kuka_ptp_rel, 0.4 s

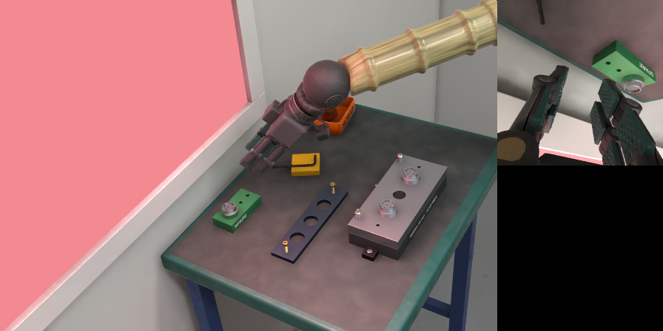R joints 114 17 68 80 93 44 35, 959 119 899, 55 35 -75, -53 85 0, 39. Torso joints 402. Camera 120 808 1746, 61 -48 -62, -69 -71 -13

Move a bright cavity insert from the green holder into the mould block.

PTP_REL {A1 -1.89, A2 -5.25, A3 2.94, A4 -3.03, A5 1.48, A6 -2.08, A7 -5.95}
